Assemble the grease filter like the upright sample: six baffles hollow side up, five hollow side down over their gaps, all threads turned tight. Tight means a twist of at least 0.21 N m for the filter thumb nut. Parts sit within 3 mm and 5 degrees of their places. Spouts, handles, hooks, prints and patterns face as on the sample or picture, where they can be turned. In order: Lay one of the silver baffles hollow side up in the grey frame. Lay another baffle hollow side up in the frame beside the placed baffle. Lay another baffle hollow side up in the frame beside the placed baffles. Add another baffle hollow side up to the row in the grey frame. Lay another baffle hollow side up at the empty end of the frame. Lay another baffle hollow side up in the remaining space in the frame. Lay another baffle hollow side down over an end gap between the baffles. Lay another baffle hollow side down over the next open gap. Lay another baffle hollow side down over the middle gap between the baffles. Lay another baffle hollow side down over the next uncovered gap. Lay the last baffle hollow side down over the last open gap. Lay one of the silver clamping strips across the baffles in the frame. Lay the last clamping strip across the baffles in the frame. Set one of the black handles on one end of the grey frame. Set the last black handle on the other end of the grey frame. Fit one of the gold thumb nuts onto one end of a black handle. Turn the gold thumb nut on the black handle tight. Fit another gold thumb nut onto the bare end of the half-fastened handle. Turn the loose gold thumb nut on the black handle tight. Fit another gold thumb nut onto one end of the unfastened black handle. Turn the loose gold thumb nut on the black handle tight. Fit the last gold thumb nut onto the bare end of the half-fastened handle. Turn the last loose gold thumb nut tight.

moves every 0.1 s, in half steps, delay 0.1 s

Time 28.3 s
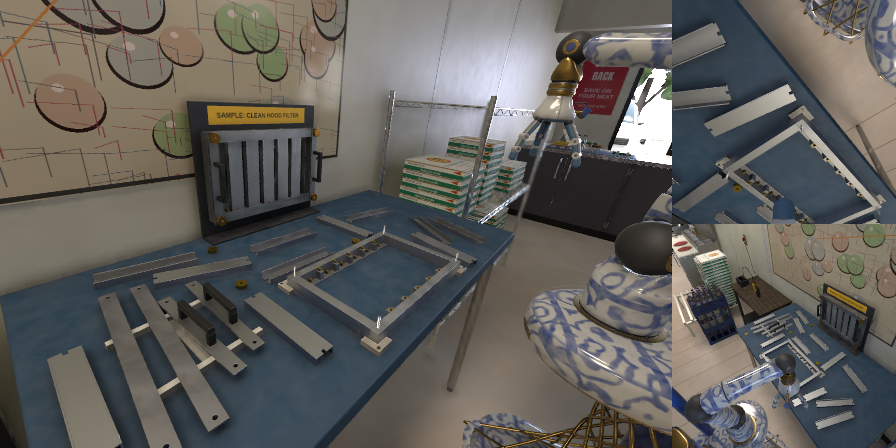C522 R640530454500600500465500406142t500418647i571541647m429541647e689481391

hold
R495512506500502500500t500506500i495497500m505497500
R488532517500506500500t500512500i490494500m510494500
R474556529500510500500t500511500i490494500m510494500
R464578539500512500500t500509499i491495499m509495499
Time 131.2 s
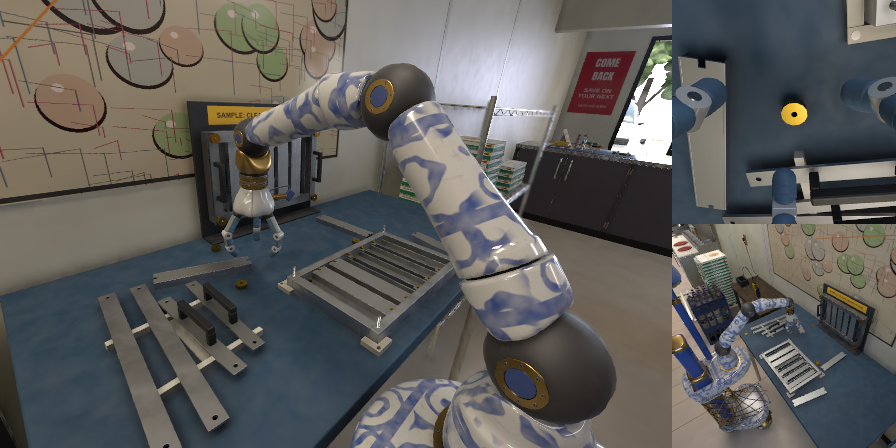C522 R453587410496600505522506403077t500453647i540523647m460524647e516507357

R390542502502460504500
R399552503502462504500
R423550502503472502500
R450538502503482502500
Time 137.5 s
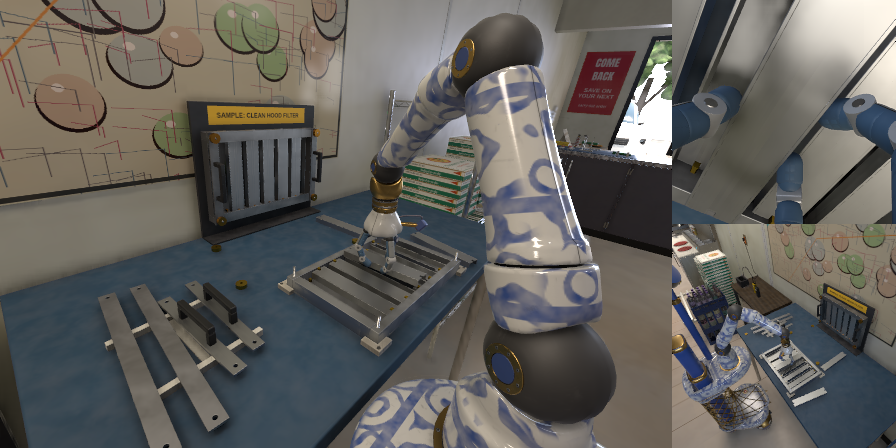C522 R536598419506600505434508426047t500463647i523518645m477518645e546489351

R499510502
R501512498502500504500
R501512498505500508500
R504512498506500506500
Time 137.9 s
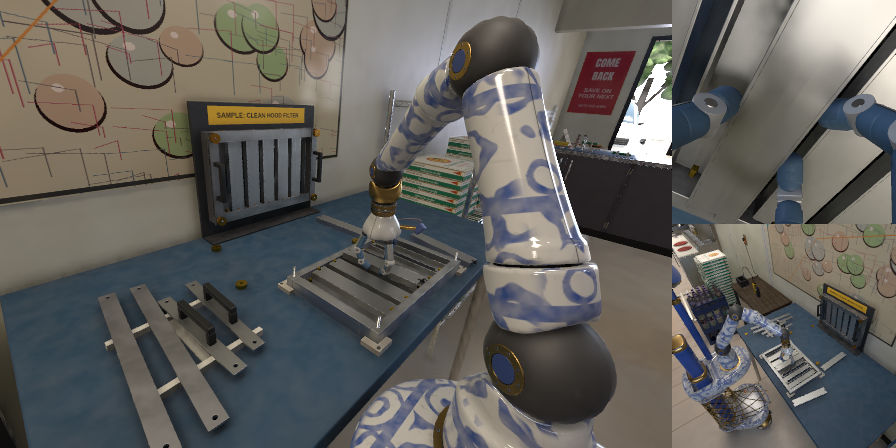C522 R536601419505600507434508426047t500463647i523518645m477518645e547490351

R501510498
R501510498
R500512500
R500510500
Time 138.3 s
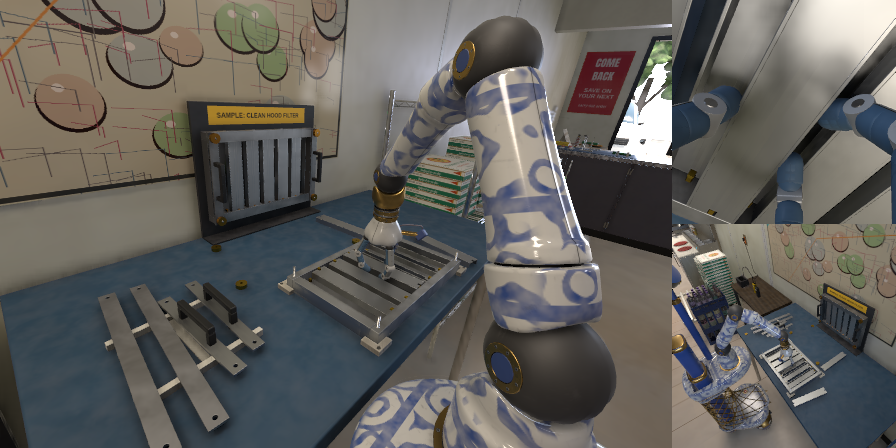C522 R536603419503600509433509426047t500463647i522518644m478518645e547490352

hold
hold
hold
Rt500507498i497496499m503496499
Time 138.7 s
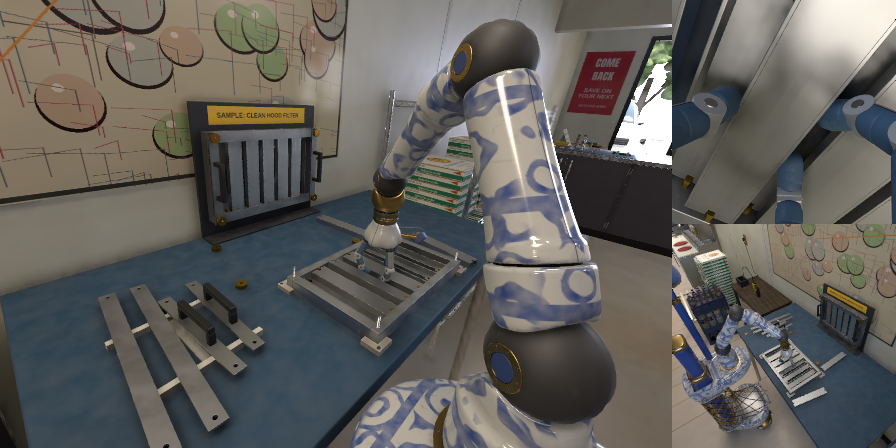C522 R536604419503600509433509426047t500463647i522518644m478518645e547490352

Rt500501500i500499500m500499500
R502498501t500499500i501500500m499500500
R502496501t500499500i502501500m498501500
R502492501t500498500i502501500m498501500
R502488501t500497500i503501500m497501500
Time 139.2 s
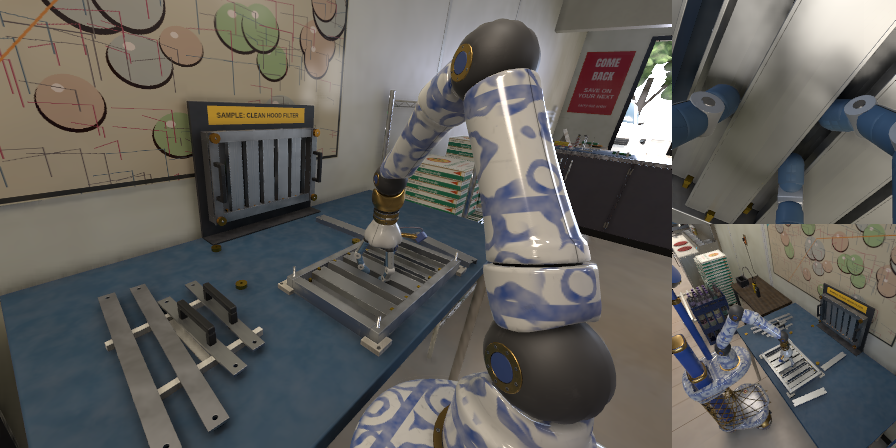C522 R536604419503600509433509426050t500461647i523519645m477520645e547490352

R502480501t500495500i511503501m490503501
R499472502t500497499i513503501m487502501
R500464500t500500499i512501501m490501501
R500460500t500501500i505500501
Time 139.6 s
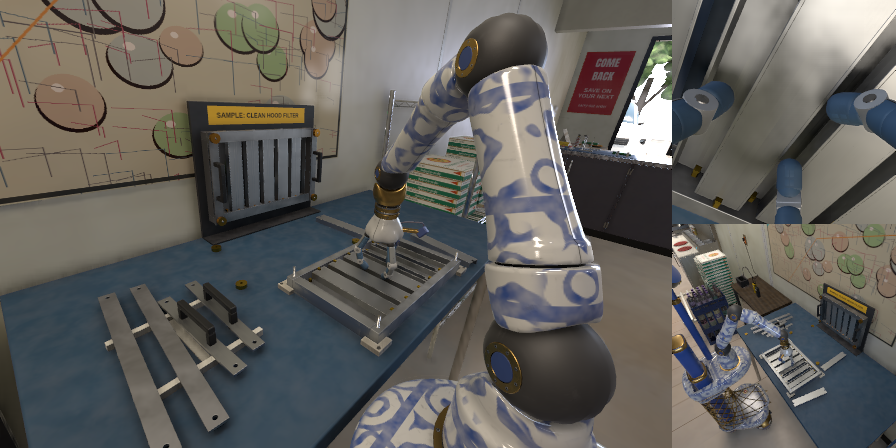C522 R537599419503600509433509426066t500457646i533522646m466522646e548488349

R500474500i501499501m499499501
hold
R500498500
hold
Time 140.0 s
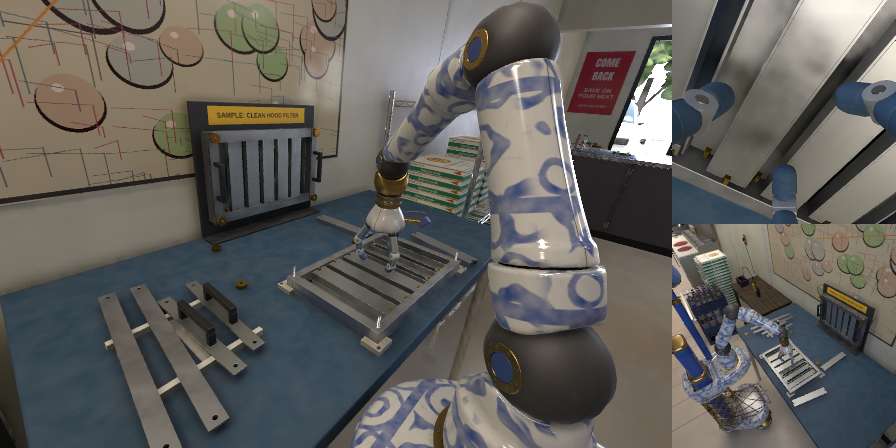C522 R537594419503600509433509426068t500458647i536522647m464521647e549487347

hold
B500496500
B500489500
B500480501
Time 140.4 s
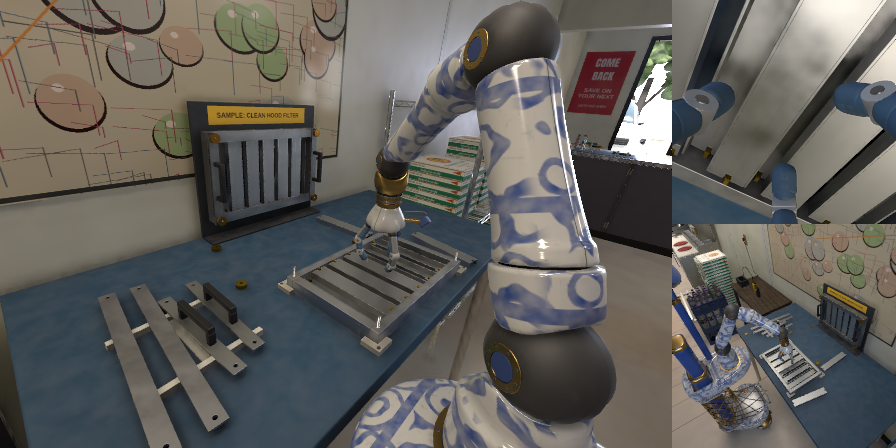C522 R537594419503600509433509426068t500458647i536521647m464521647e550487349

B500473501
B500466501
B500460500
B500455501
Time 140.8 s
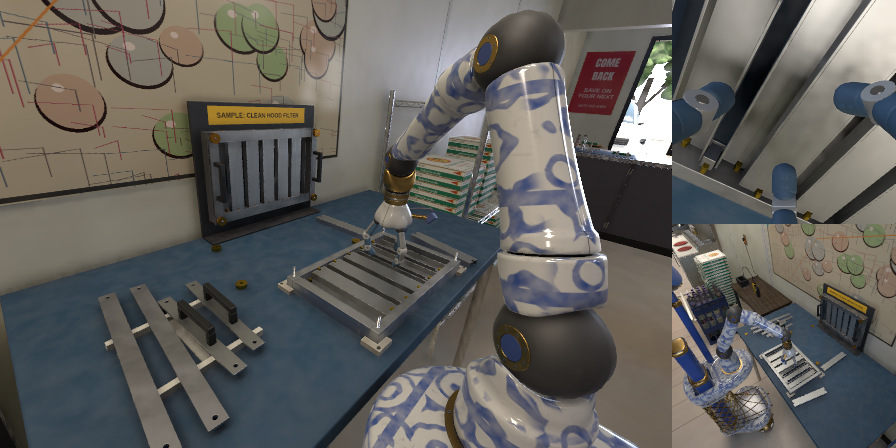C522 R545594429503600509434509426068t500458647i536521647m464521647e559487359

B500451501
B500448501
B500446501
B500444501
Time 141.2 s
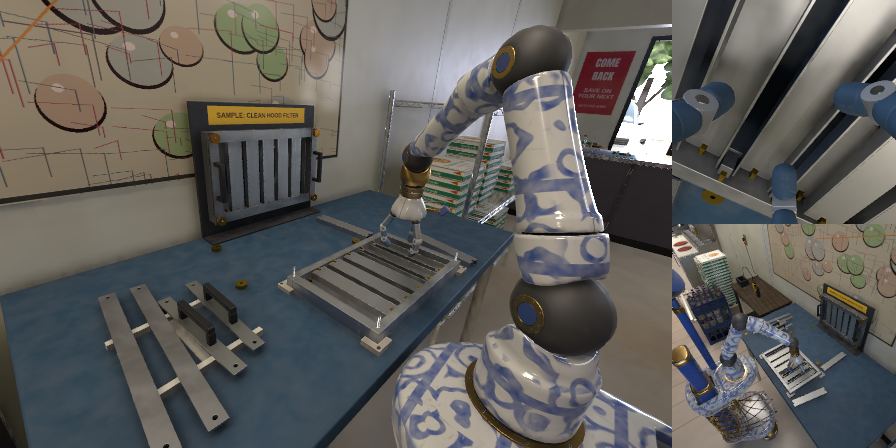C522 R559594445503600509434509426068t500458647i536521647m464521647e574487376

B500446501
R498500499 B500448501
B500450501
B500453501
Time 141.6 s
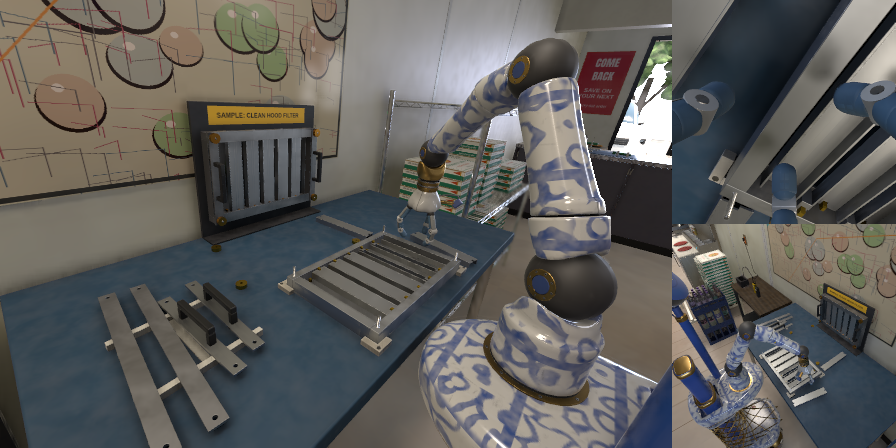C522 R574594462503600509434509425068t500458647i536521647m464521647e588487393

B500459501
B500465501
B500471501
B500478501
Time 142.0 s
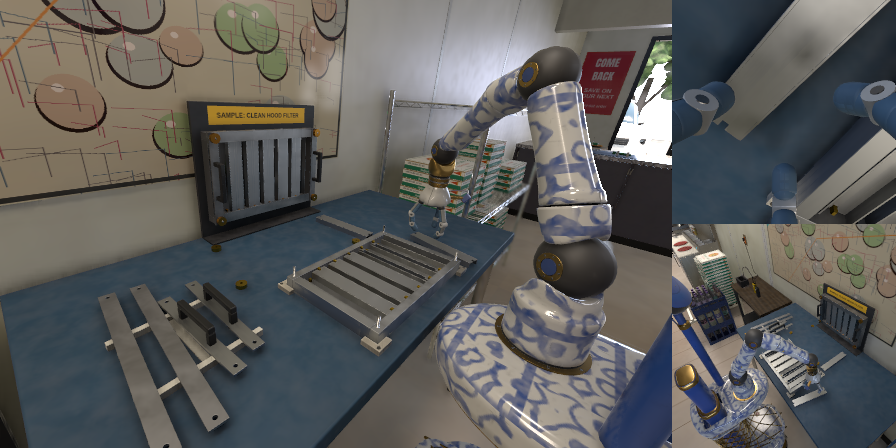C522 R585594475503600509434509425068t500458647i536521647m464521647e598487404

B500487500
B500495500
hold
hold
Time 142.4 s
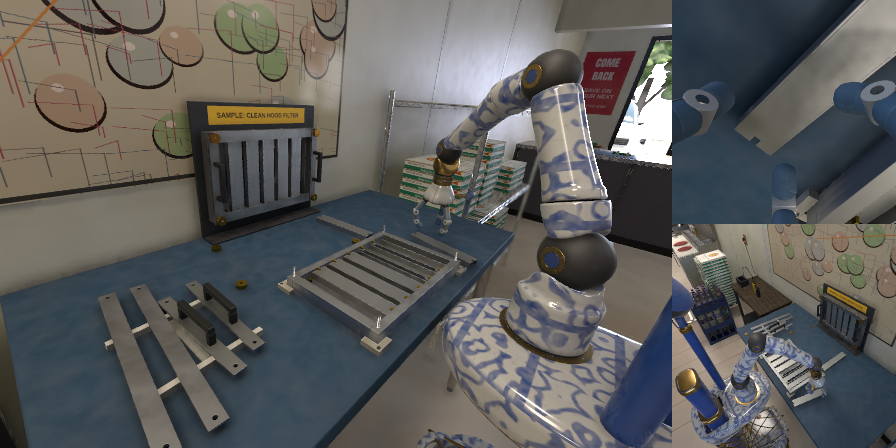C522 R588594478503600509434509425068t500458647i536521647m464521647e601487407

hold
R505494484496508502500t500497500i503501500m497501500
R512492467492516505500t500495500i505502500m495502500
R517502451490522505500i504502500
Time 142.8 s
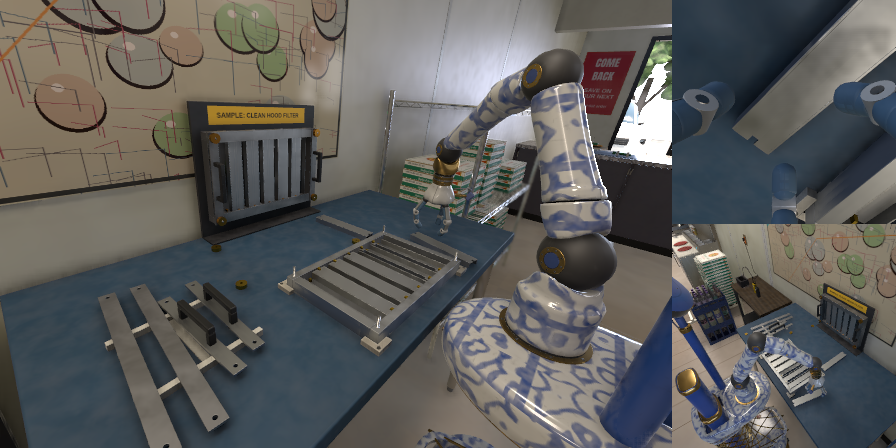C522 R589593475502600507430506429072t500456647i538522647m462522647e602486405

R518516445487526506500m497502500
R515526458490520505500
R509530475493512503500
R502522489
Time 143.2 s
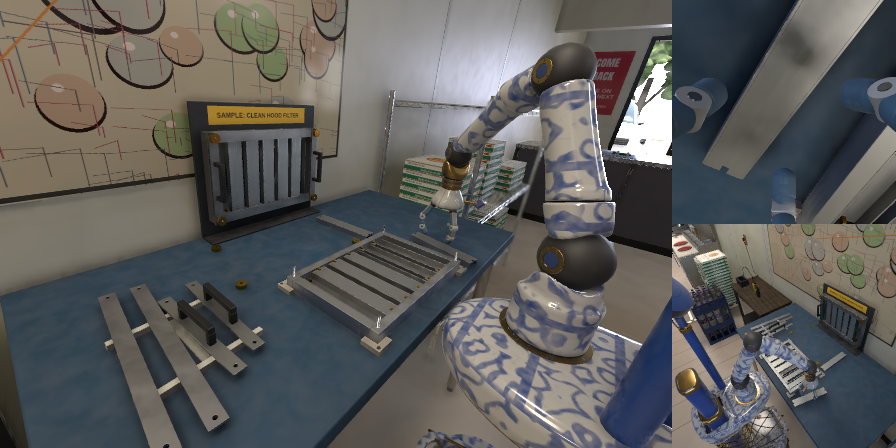C522 R592597466499600500421499439077t500453647i540523647m459523647e603485404

hold
hold
hold
R501514498
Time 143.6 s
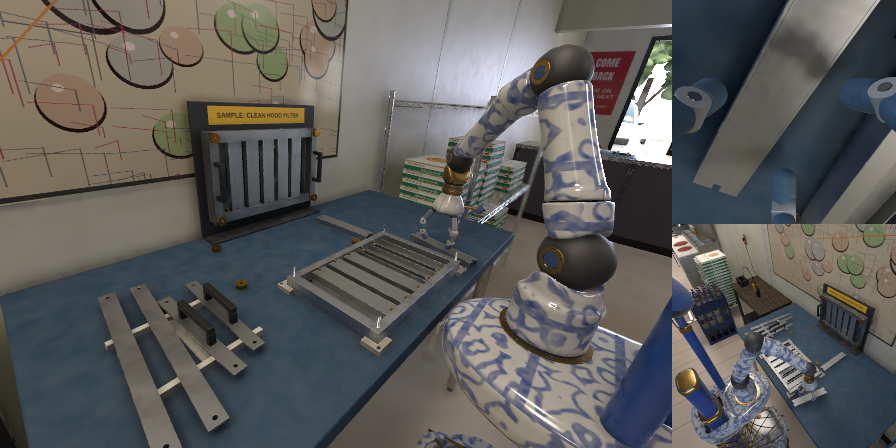C522 R592599466498600499420498440077t500453647i540523647m459523647e603485404

R501528498500502500500
R501532498
R500526500t500503500i498499500m503499500
R500516500t500508500i493496500m507496500
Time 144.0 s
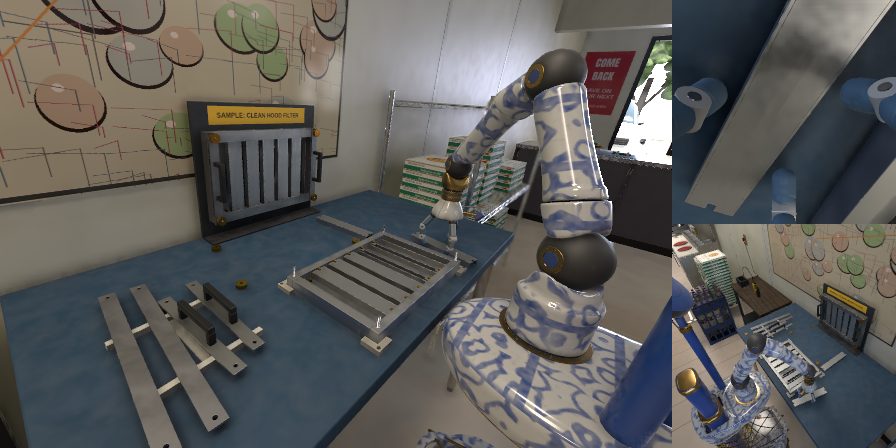C522 R592605465498600499420498441077t500454647i540523647m460523647e602487408

Rt500512500i490494500m510494500
R500502500t500512500i490494500m510494500
R500500500t500502500i499500500m501499500
Rt500503498i496497498m504497498
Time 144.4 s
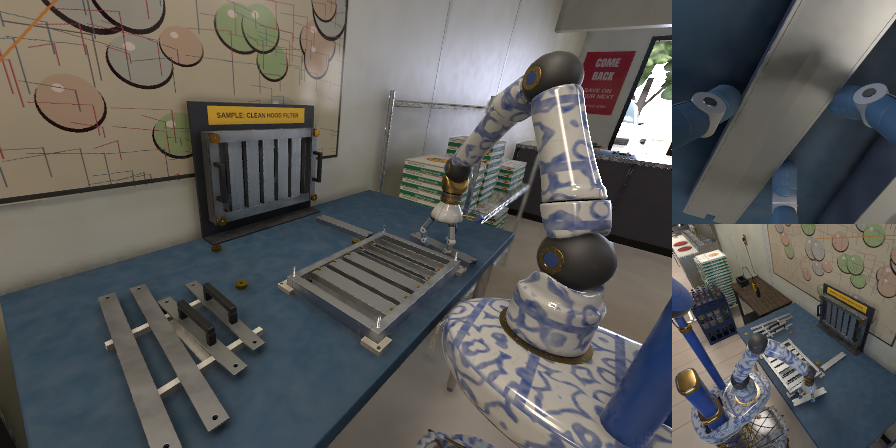C522 R592606465499600499420498441060t500462647i532520647m468520647e602488408

Rt500507497i492493496m509493496
Rt500510497i488492496m512492496
Ri491494497m509494497
Rt500514497i492493498m507493498
Rt500515497i495492499m505492499
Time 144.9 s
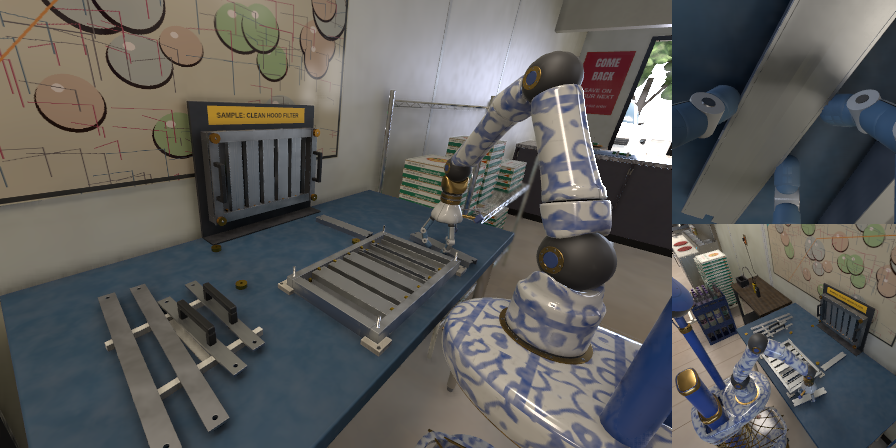C522 R592606465498600499420498441050t500462646i525518644m475518645e602488408

Ri497492499m504491499
R500498500t500512497i497491498
R500486500
R500474500i497490498m503490498
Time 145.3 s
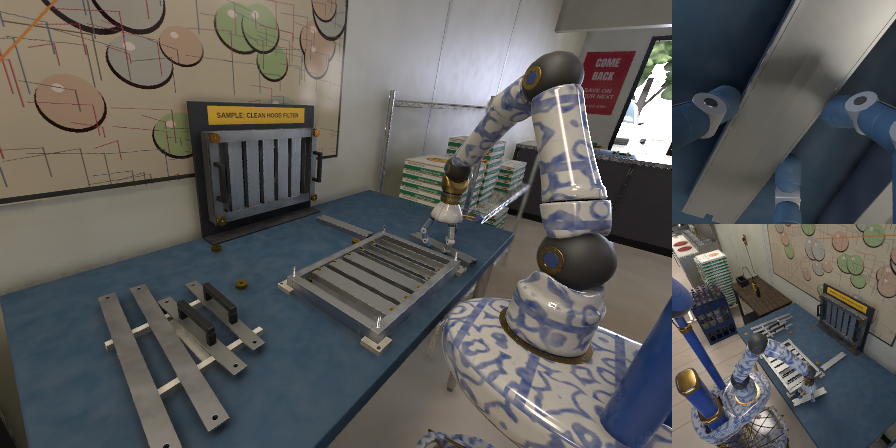C522 R592606465499600499420498441050t500463647i525518645m475518646e602487408

R500470500
R500474500
R500482500i498490498m502490497
hold
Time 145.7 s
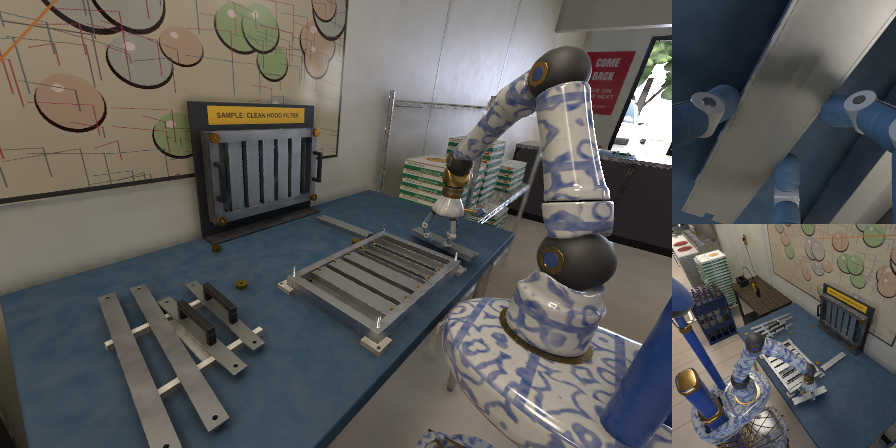C522 R592600465498600499420498441050t500462647i525517645m475517646e603486404

hold
Rt500514496i499491498m501490498
R498496499
R497474498
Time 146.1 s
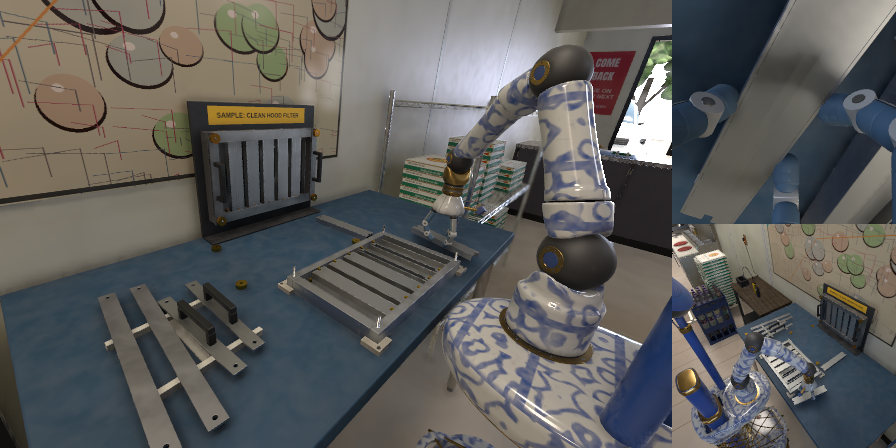C522 R592600465498600499420498441050t500461647i525516645m475516645e603485404

R491452492498498499500i492494497m508494497
R468436475498496499500
R444436457498494499500
R425456440499490497500
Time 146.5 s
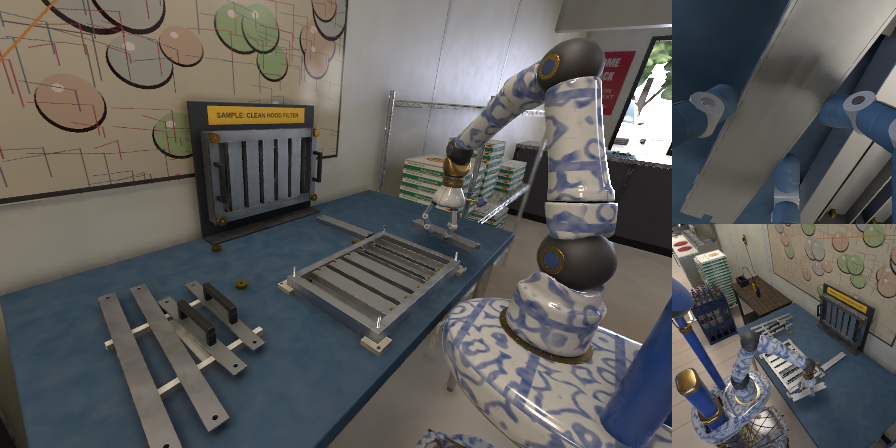C522 R587590462499600499421498439047t500462646i523517645m477517644e603482395

R413482428498488496500i496492498m504492498
R408496425497488498500
R405498425497488498500
R407498426497488498500
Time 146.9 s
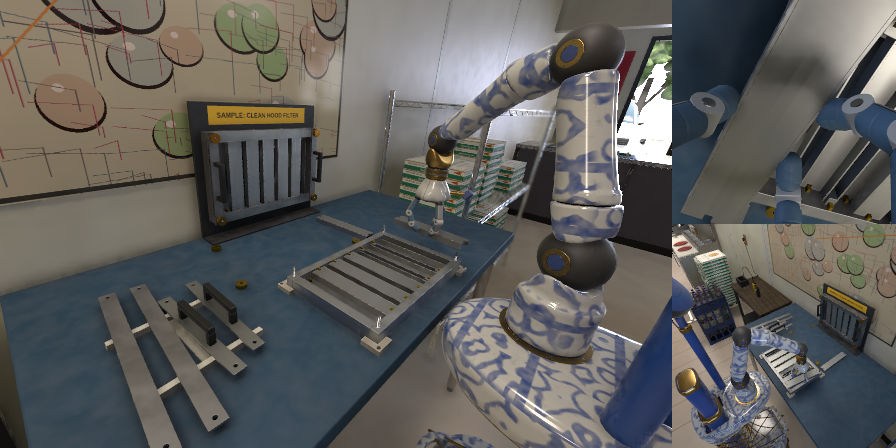C522 R568586447502600498426500433047t500462646i522517644m477517644e600480388

R410504426497490498500t500513497i497491498m503491498
R419520434497490498500
R433536445498490499500
R458546466
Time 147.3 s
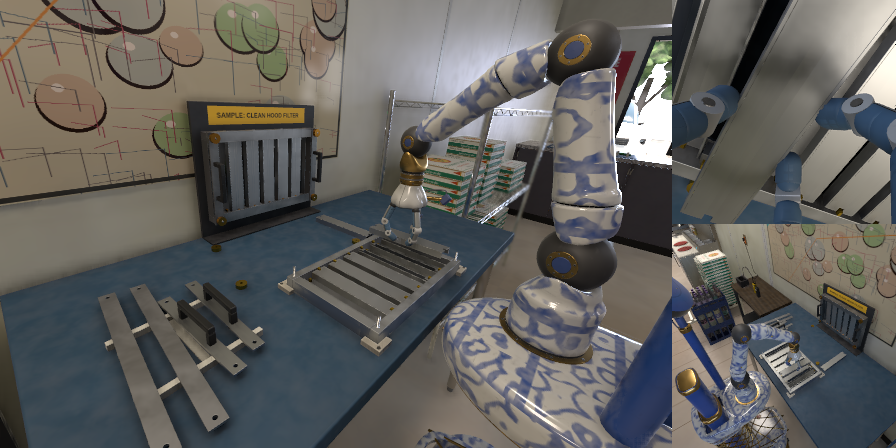C522 R550588432504600497432501427047t500462647i523517644m477517644e594481388

R482546484
R495528497
R500508500i498491498
R501500498500500500500
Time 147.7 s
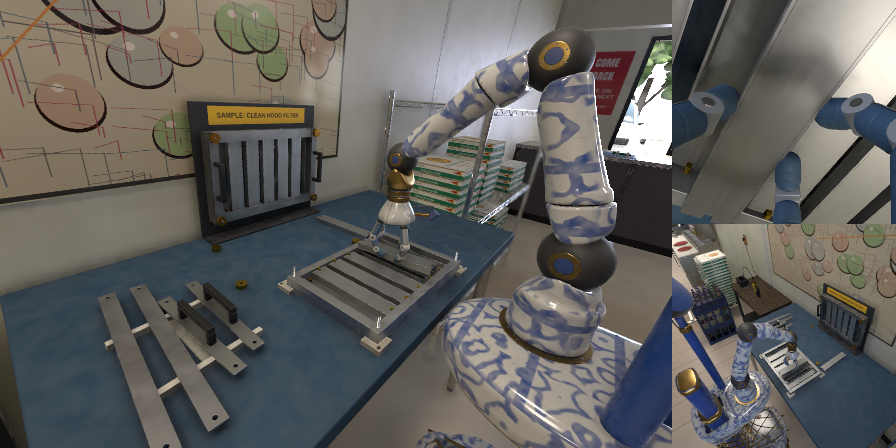C522 R546596429504600496433500426047t500462647i523517644m477516644e591482391

hold
R501498503m502491498
R500500504
R501504506
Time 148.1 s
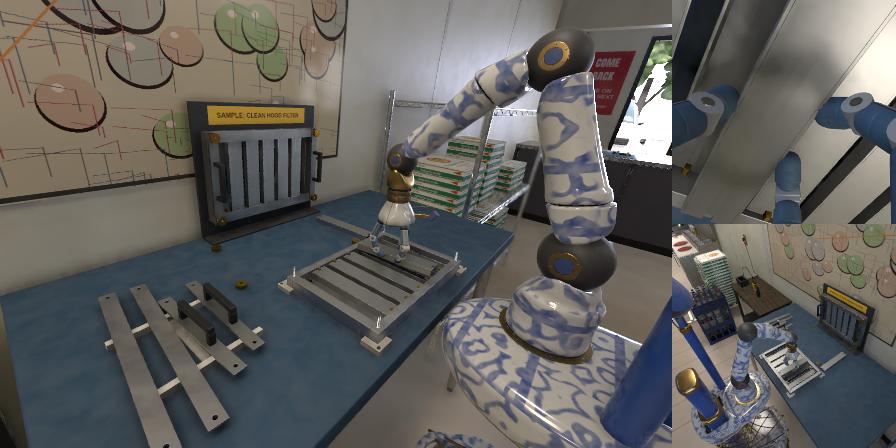C522 R546596429504600496433500426047t500461647i523516644m477516644e591482391

R500508504
R501508503
R498506503i499491498m501491498
R495506504
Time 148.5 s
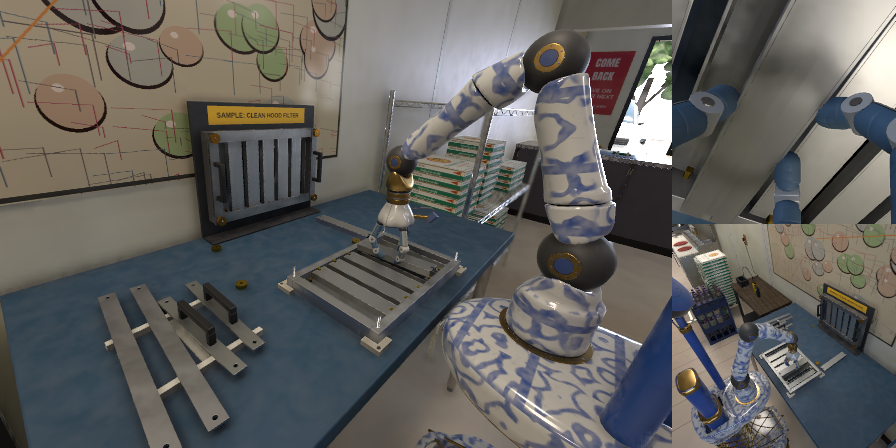C522 R546598430504600496433500426047t500461647i523516644m477516644e590483392

R496508502502500501500
R500510500503500502500
R503512499505500503500i494495498m505495499
R504514498506500506500
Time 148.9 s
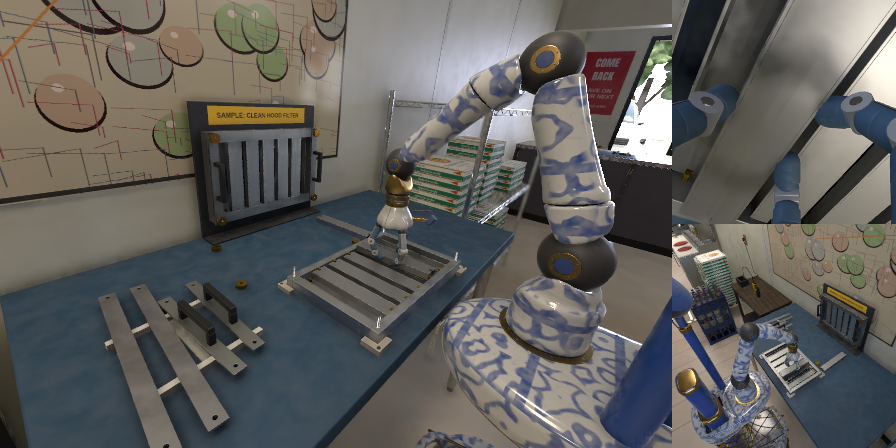C522 R545600430503600498433501426047t500461647i523516644m477516644e589483393

R502512497
R501510498i496493498m505492497
R500510500
R500512500
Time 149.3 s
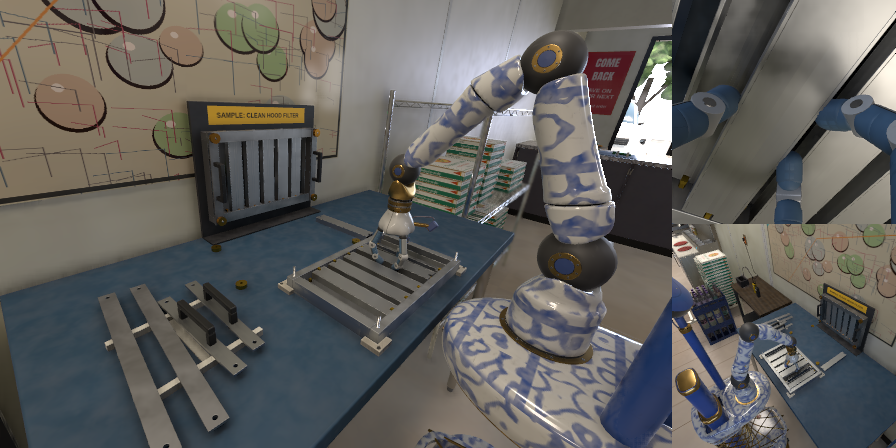C522 R546603430501600500433501426046t500462647i522517644m478517645e589483393

hold
R500502500
hold
hold
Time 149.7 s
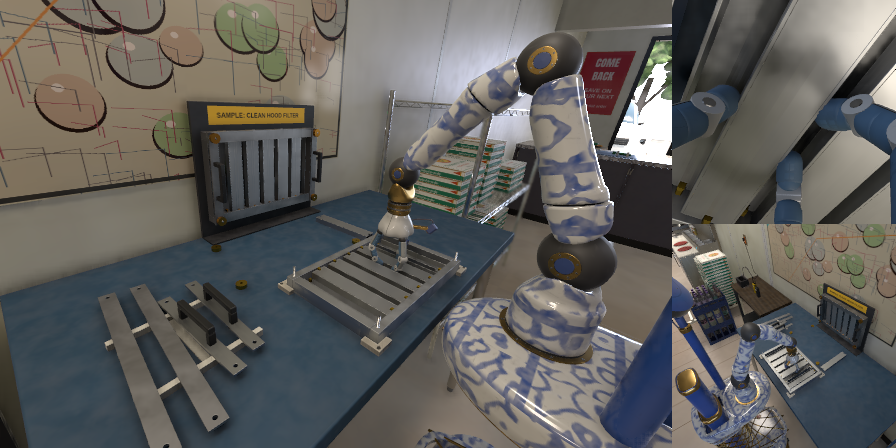C522 R546604430501600500433501426046t500462647i522517644m478517644e589484393

Rt500507499i498496499m502496499
R500498500t500500499i499500500m501500500
R502498501t500499500i501500500m499500500
R502496501t500499500i502501500m498501500
R502492501t500499500i503501500m497501500
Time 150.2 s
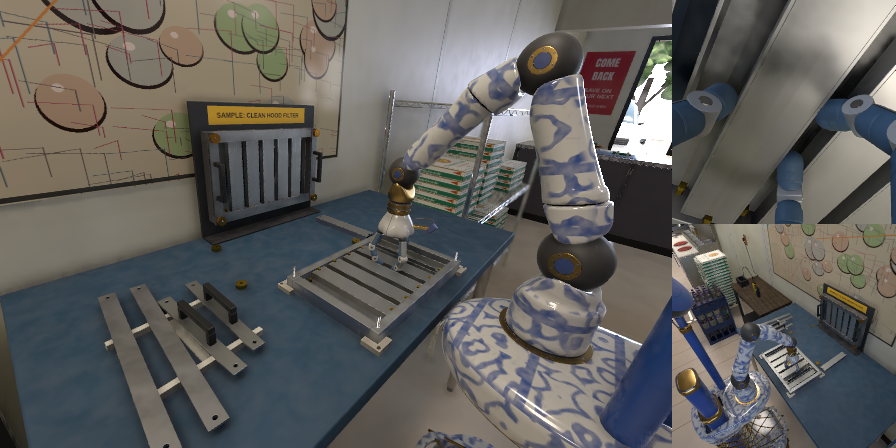C522 R546603430501600500433501426050t500460647i523518645m477518645e589484393

R502488501t500498500i503501500m497501500
R500482500t500495500i511504501m489504501
R498474503t500498500i508502501m491502501
R489470521502498501500t500494500i511504502m488504502
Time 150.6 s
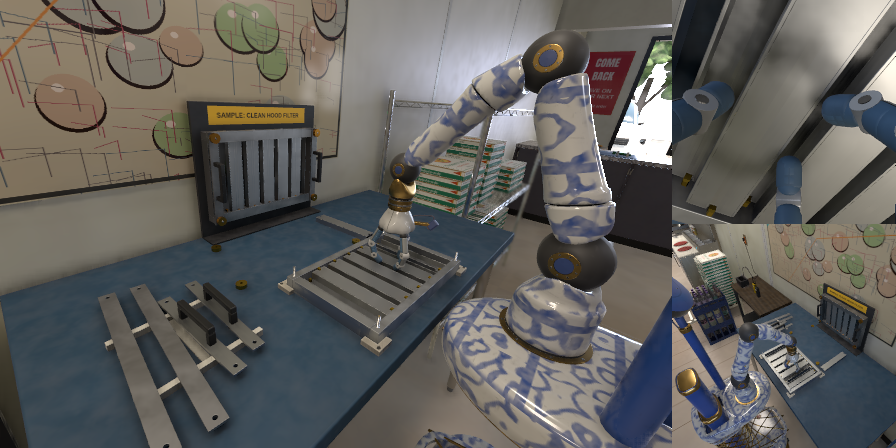C522 R546600430501600500433501426063t500456647i531521645m469521645e591483391

R479470544i509503501m491503501
R466470571t500497500m493502501
R453470591499498502500i504501500m496501500
R450480601501498503500i502500500
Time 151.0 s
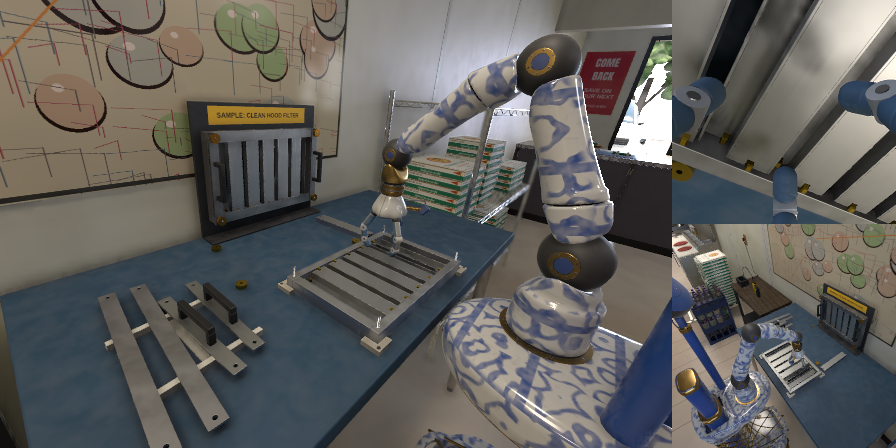C522 R539593444500600500434500425077t500452647i539523646m461523647e588486398

R447490609
R447498609502498501500i501500500
R445502608502496504500
R445504608
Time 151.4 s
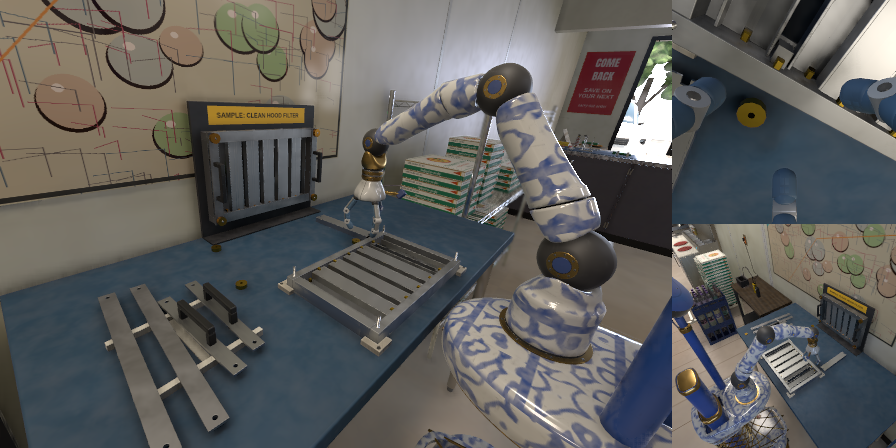C522 R528592468499600500435500424078t500452647i540523646m460524647e579498413

R447508606502498504500
R448520604
R451532599503498502500
R461534575503498502500
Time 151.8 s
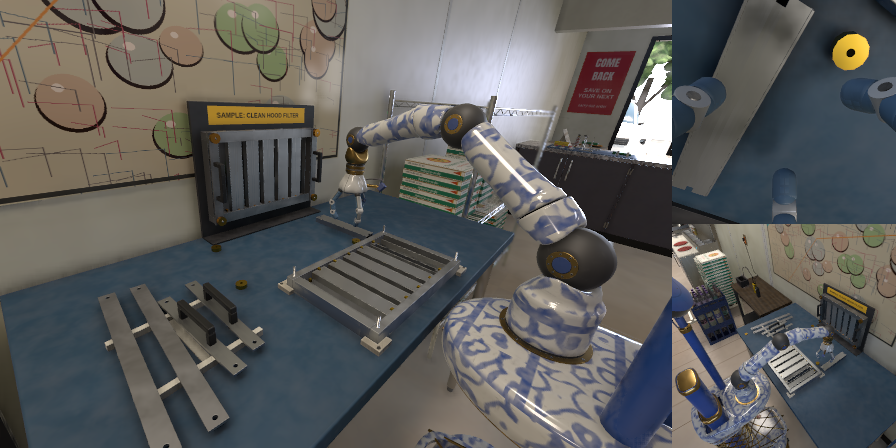C522 R517595490498600500436499423078t500452647i540523646m460524647e569520428

R473528549
R487516525
hold
hold
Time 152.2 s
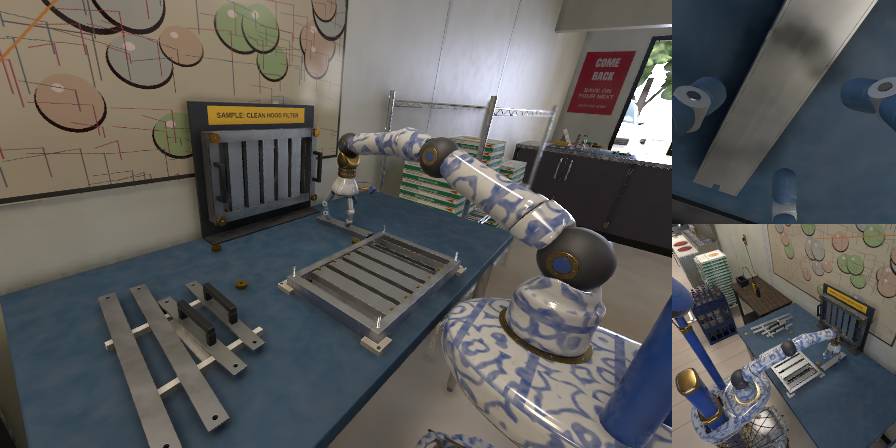C522 R514599497497600501437499423078t500452647i540523646m460524647e565532432

hold
hold
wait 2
R497498501
hold
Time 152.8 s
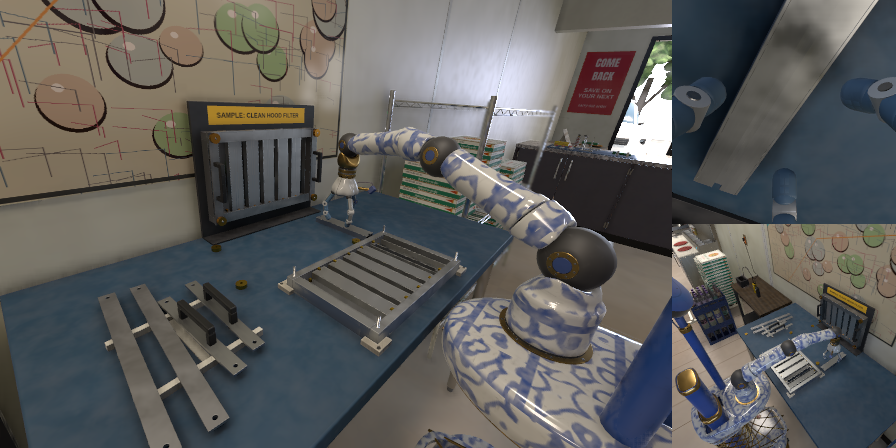C522 R514599497497600501437499423078t500452647i540523646m460524647e565532432

hold
hold
R500516500
R502530501500498500500
